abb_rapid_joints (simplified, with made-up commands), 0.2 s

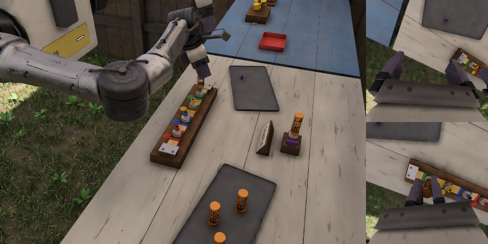R joints 83 3 -84 97 66 -86 -119, 475 136 134, 30 19 -94, 54 -84 0, 21. L joints 69 75 -54 130 -102 100 70, 419 372 205, 29 11 -95, 34 -94 -1, 94. Torso joints 249. Camera 728 -689 628, -28 72 -63, 93 36 0
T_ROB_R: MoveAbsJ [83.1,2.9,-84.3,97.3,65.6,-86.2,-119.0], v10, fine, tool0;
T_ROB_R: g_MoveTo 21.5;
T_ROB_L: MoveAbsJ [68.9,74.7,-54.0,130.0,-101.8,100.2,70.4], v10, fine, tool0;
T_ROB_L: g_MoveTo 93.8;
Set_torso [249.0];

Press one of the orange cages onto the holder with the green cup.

T_ROB_R: MoveAbsJ [83.0,2.9,-84.4,97.4,65.5,-86.2,-118.9], v10, fine, tool0;
T_ROB_R: g_MoveTo 12.0;
